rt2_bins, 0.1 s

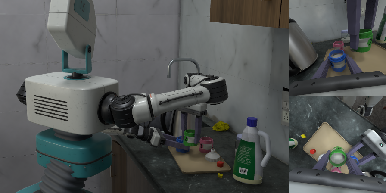R 472 -277 96, -1 0 -100, 23 97 0, 62. L 535 -215 35, 64 -70 -31, -73 -68 0, 62. Base. Camera -936 -980 657, 81 54 -23, 56 -83 1

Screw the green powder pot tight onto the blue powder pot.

0 139 140 129 128 129 163 147 128 127 127 128 128 128 148 128 128 128
